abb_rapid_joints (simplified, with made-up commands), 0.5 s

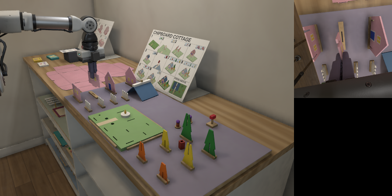R joints -87 104 94 98 77 84 72, 653 322 124, 0 0 -100, 99 14 0, 2. Torso joints 633. Base. Camera 270 -667 481, 51 75 -42, 82 -57 -1
MoveAbsJ [-86.9,103.7,94.3,97.7,76.8,84.0,72.2], v10, fine, tool0;
g_MoveTo 1.8;
Set_torso [633.3];
Set_base [0.0,0.0,0.0];

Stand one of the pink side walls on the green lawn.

MoveAbsJ [-82.9,108.8,94.6,107.0,73.0,80.6,26.5], v200, fine, tool0;
g_MoveTo 0.0;
Set_base [0.1,-0.1,0.0];
